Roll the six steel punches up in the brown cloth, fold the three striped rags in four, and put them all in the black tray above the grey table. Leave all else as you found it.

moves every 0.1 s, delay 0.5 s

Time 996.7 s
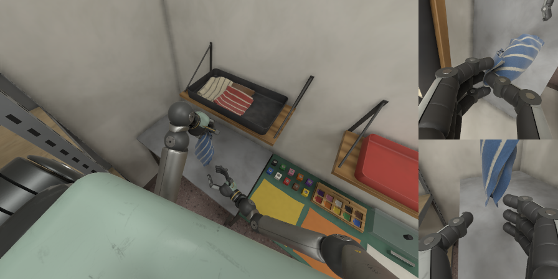C555 R504695330436513575576500565042t500469645i523529647m500529647r477529647e587626243 L495630354529584546453554430000t500505643i523498644m500488647r477498644e459638260 E523554

hold
hold
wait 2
R497500504500502500500t500498500i500502500m500502500r500502500
R493501510500505500500t500495500i500506500m500505500r500505500
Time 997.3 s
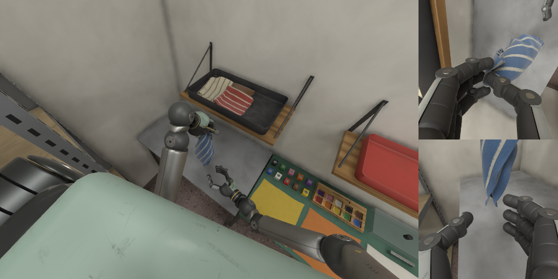C555 R504695330436513575576500565042t500469645i523529647m500529647r477529647e587626243 L495630354529584546453554430000t500505643i523498644m500488647r477498644e459638260 E523554

R491501512500506500500t500493500i500507500m500507500r500507500e481505504
R492501511500506500500e482504505
R493501511500505500500
R493501510 L500500499
R493501509
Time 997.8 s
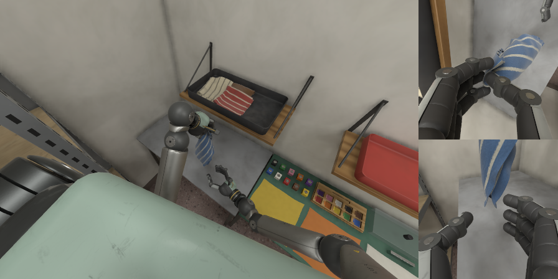C555 R503695332438513578578500562045t500468645i523530647m500530647r477530647e583627244 L494630354529584546453554430000t500505643i523498644m500488647r477498644e458638260 E523554

R493501508
R493501508
R493501508
R492501508
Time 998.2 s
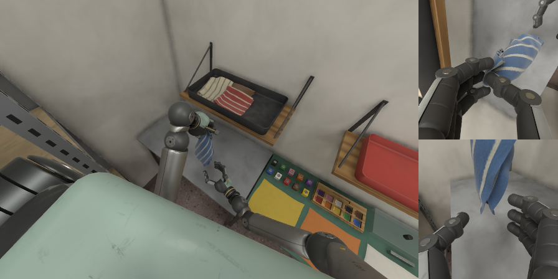C555 R500696337443513581582500557055t500463645i523535647m500536647r477536647e577629245 L495630354529584546453555430000t500505643i523498644m500488647r477498644e459638260 E523554

R493501509
R493501509
R494500507
R496499503
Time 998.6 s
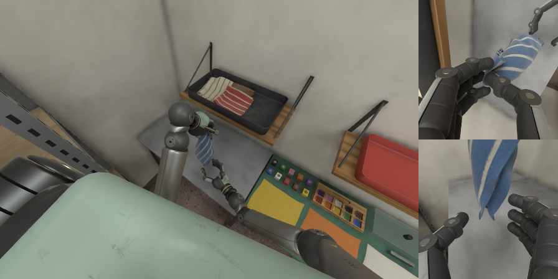C555 R497697341443513581582500557056t500462645i523536647m500536647r477536647e571630247 L495630354529584546453554430000t500505643i523498644m500488647r477498644e459638260 E523554

R499500501
hold
hold
hold
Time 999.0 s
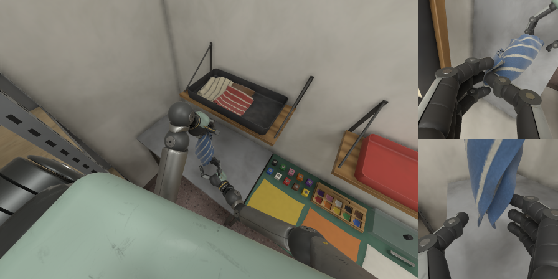C555 R494697345443513581582500557056t500462645i523536647m500536647r477536647e566630249 L495630354529584546453554430000t500505643i523498644m500488647r477498644e459638260 E523554

hold
hold
R501498499
hold
hold
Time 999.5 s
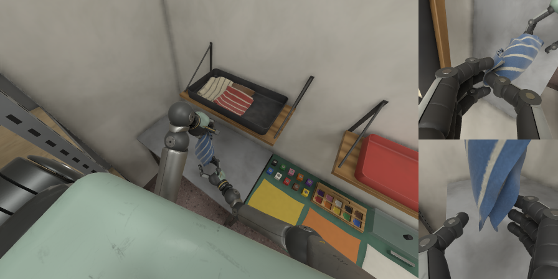C555 R493698346443513581582500557056t500462645i523536647m500536647r477536647e565630249 L495630354529584546453554430000t500505643i523498644m500488647r477498644e459638260 E523554

hold
Rt500503500i500496500m500497500r500496500
Rt500507500i500493500m500493500r500493500
Rt500510500i500490500m500490500r500490500
Rt500512500i500489500m500488500r500489500
Rt500512500i500488500m500488500r500488500
Rt500512500i500488500m500488500r500488500
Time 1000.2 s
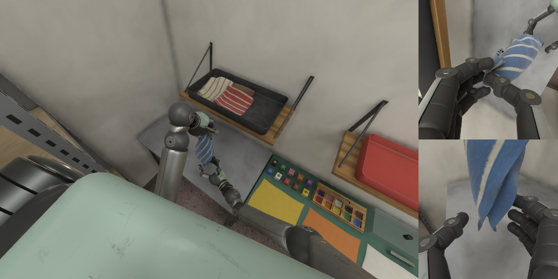C555 R494697346443513581582500557055t500463645i523535647m500536647r477535647e565630249 L495630354529584546453554430000t500505643i523498644m500488647r477498644e459638260 E523554

Rt500502500i500499500m500499500r500499500
Rt500506498i500497499m500497499r500497499
Rt500502500i500497500m500498500r500497500
Rt500501500i500499500m500499500r500499500
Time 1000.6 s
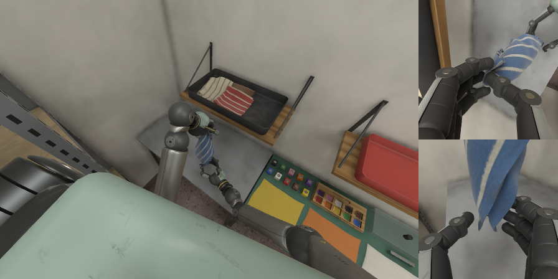C555 R494697346443513581582500557032t500474645i523523647m500524647r477524647e565630249 L495630354529584546453554430000t500505643i523498644m500488647r477498644e459638260 E523554

Rt500504499i500498499m500498499r500498499
Rt500510497i500495498m500495498r500495498
Rt500513496i500493498m500493498r500494498
Rt500498501i500501501m500501501r500501501
Rt500496502i500503501r500503501
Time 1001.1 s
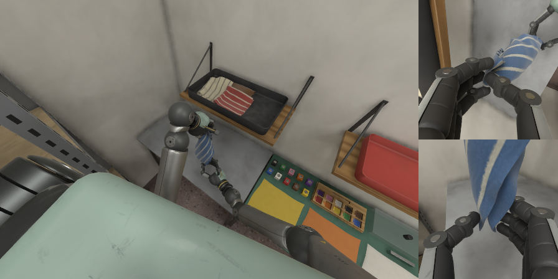C555 R494697346443513581582500557020t500480644i523517647m500518646r477517647e565630249 L495630354529584546453554430000t500505643i523498644m500488647r477498644e459638260 E523554

Rt500500501i500500501m500501501r500500501
R501498499t500507498i500496499m500496499r500496499
hold
hold
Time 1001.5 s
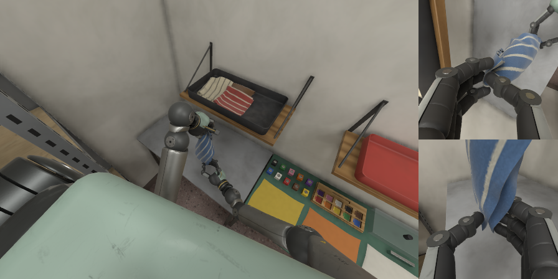C555 R494697346443513581582500557007t500489642i523513645m500513645r477513645e565630249 L495630354529584546453554430000t500505643i523498644m500488647r477498644e459638260 E523554

R500499500t500501500i500499500m500499500r500499500
R501498500t500498502
Rt500497502i500501501m500501501r500501501
Rt500497502
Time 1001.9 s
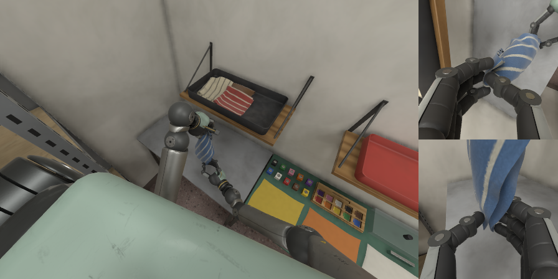C555 R494697346443513581582500557008t500489643i523513646m500514646r477513646e566630249 L495630354529584546453554430000t500505643i523498644m500488647r477498644e459638260 E523554

R501498499
Rt500498501
hold
hold
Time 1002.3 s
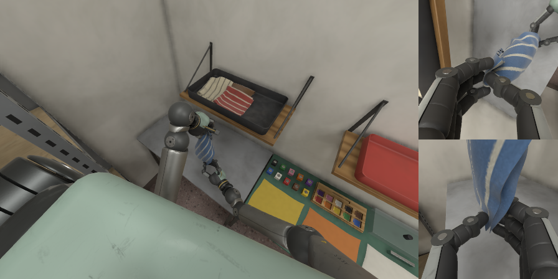C555 R494697346443513581582500557004t500490643i523511645m500512645r477512645e566629249 L495630354529584546453554430000t500505643i523498644m500488647r477498644e459638260 E523554

hold
Rt500499500
hold
Rt500503499i500498500m500498500r500498500
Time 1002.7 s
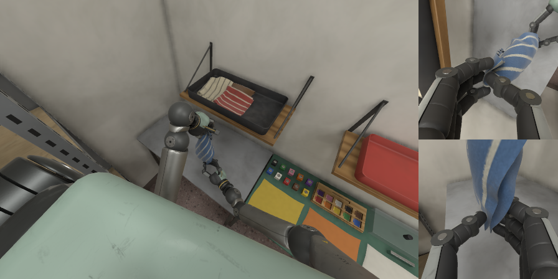C555 R494697346443513581582500557007t500488644i523512646m500513646r477513646e567629249 L495630354529584546453554430000t500505643i523498644m500488647r477498644e459638260 E523554

R501498500t500508497i500496499m500496499r500496499
Rt500511495i500494498m500494498r500494498
Rt500510496m500494498r500494498
Ri500496499
hold
Rt500507497m500494498
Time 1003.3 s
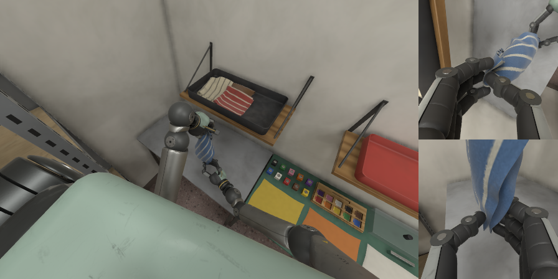C555 R494696346443513581582500557004t500489644i523511646m500512646r477511646e567629249 L495630354529584546453554430000t500505643i523498644m500488647r477498644e459638260 E523554

Ri500498499r500499500
Rm500493498
Rt500507497r500499500
hold
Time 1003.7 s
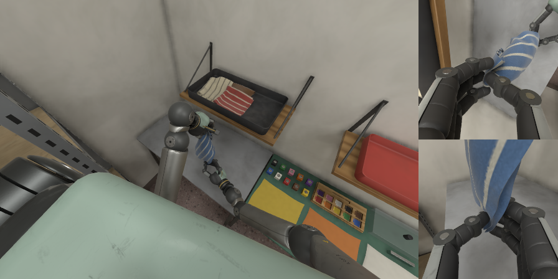C555 R495696347443513581582500557000t500493643i523506645m500511646r477506644e567629250 L495630354529584546453554430000t500505643i523498644m500488647r477498644e459638260 E523554

hold
Ri500498500r500499500
Rt500507497
hold
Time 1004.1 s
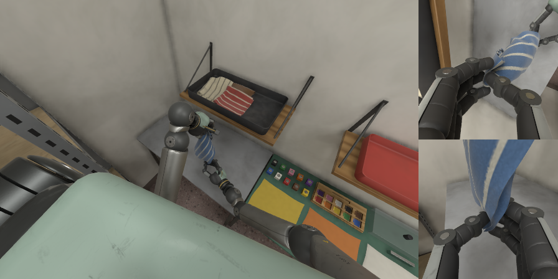C555 R495696347443513581582500557000t500493643i523506644m500512646r477505644e567629250 L495630354529584546453554430000t500505643i523498644m500488647r477498644e459638260 E523554

Rm500492498
Rt500508497
Rt500508496r500499500
Ri500498499
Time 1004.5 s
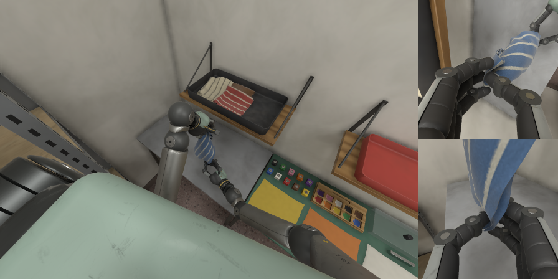C555 R495696347443513581582500557000t500494643i523505644m500512646r477504644e567629250 L495630354529584546453554430000t500505643i523498644m500488647r477498644e459638260 E523554

Rm500491497
hold
hold
R501499498500501499500 L499500500
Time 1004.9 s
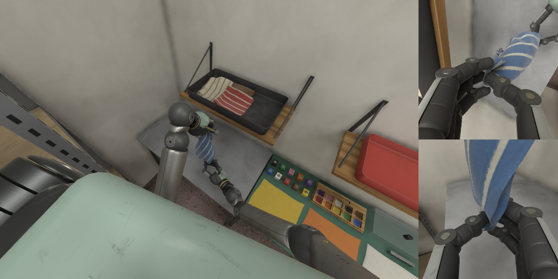C555 R495696347443513581582500557000t500494643i523505645m500512647r477504644e567629250 L495630354529584546453554430000t500505643i523498644m500488647r477498644e459638260 E523554

R506496495499501495500 L492503504500499502500
R512493491498500491500e535489506 L484507509500499503500
R514492489497499489500t500508496 L481510512500499503500
R514492489496500489500 L481510512500499503500
R514492489496500489500 L480510512500499504500
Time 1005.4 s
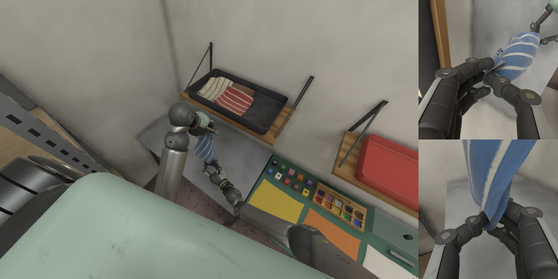C555 R495696347444514581582500557000t500494643i523504644m500512647r477503644e567629249 L495630354529584546453554430000t500505643i523498644m500488647r477498644e459638260 E523554

R513491489497499489500 L479510512501499504500
R512490490497499489500 L480511511501499504500
R511488491496500488500 L481512511500499503500
R512485491496499488500e523481507 L482515511500498503500
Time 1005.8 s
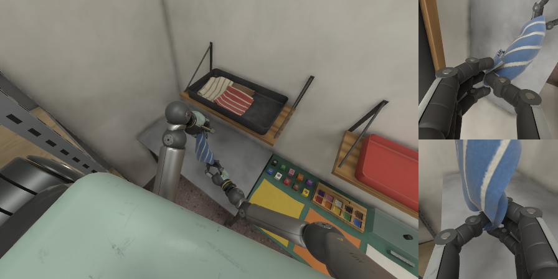C555 R500694343447524581582491557000t500494643i523504644m500512647r477503644e583624251 L488634359525585546452552429000t500505643i523498644m500488647r477498644e458638261 E523554

R511481492496498488500e523478509 L484517509501498503500
R510478493496498487500e522477509 L484519508502498503500
R508477494496497487500e519478509 L486520507502498502500
R508476495496497488500e517477510 L486520507501498502500
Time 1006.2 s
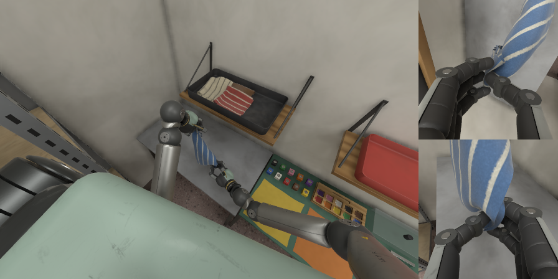C555 R506691338452537579579480558000t500494643i523504644m500512647r477503644e594618252 L479639364520586547450550429000t500505643i523498644m500488647r477498644e457638262 E523554

R508475495496498488500 L487520507501498502500
R508476495495498488500 L487520507502498502500
R507477495496497488500 L487519506502498502500
R505486496498498492500 L491511503
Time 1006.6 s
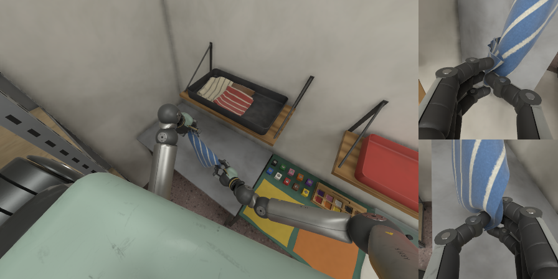C555 R510683335459551575573469561000t500494643i523504644m500512647r477503644e604608256 L472648369515586548450549428000t500505642i523498644m500488647r477498644e453639260 E523554

hold
L500499499
R500499499
hold
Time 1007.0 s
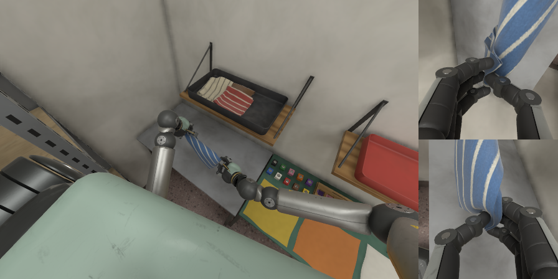C555 R514672333466563570564460566000t500494643i523504644m500512647r477503644e609600259 L466657372511586550451548428000t500505642i523498644m500488647r477498644e450639259 E523554

hold
hold
hold
hold
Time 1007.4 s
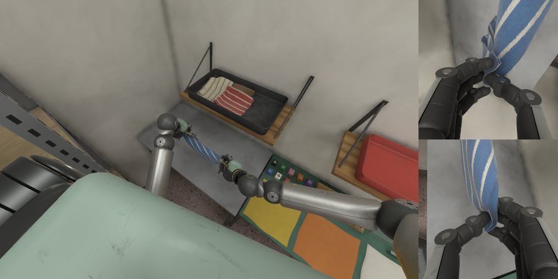C555 R515670333469565569561458567000t500494643i523505645m500512647r477503644e610599260 L464659373510586551451549428000t500505642i523498644m500488647r477498644e450639259 E523554

hold
hold
R499489500498498497500e501491508 L500509497501499500500
R497478502497496493500e500484514 L500519496502499500500
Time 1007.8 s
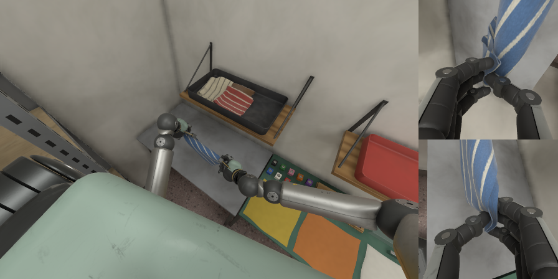C555 R515670333469565569561458567000t500494643i523505645m500512647r477503644e610599260 L464659373510586551451549427000t500505642i523498644m500488647r477498644e450639259 E523554

R496474504497495491500e498484516 L499522496502499500500
R496475504497495491500e495486516 L499522495502498500500
R497474504497495491500e492487518 L499523494502498500500
R496474504496494491500e488487520 L500521494502499500500
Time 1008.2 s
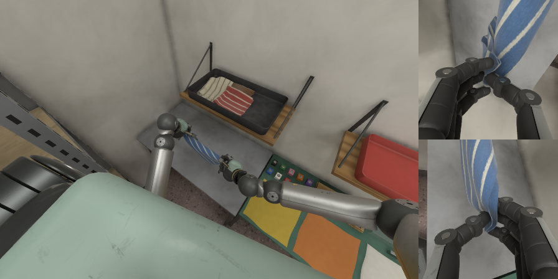C555 R515670333469566569561458568000t500494643i523505645m500512647r477503644e610597261 L464659373510585551451549428000t500505642i523498644m500488647r477498644e449639258 E523554

R496476504496494492500e486487520 L502521493502499500500
R495477505497495493500 L504521492503498500500
R494478507498495495500t500508496 L506521490504499499500
R493479508499495497500 L508519488504500498500
